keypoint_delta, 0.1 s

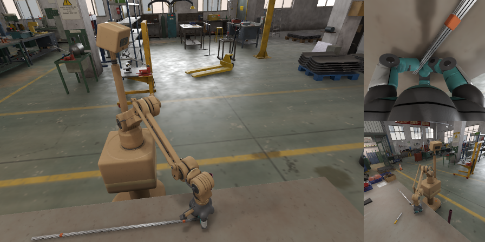R 60 810 498, 1 100 0, -10 0 99, 6, tips 0 -21 107, 8 5 108, -8 5 109. Camera 1668, -2 52 85, 100 3 0

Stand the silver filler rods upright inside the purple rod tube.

R497481500504499507506499495t500509493i489493485m513493484
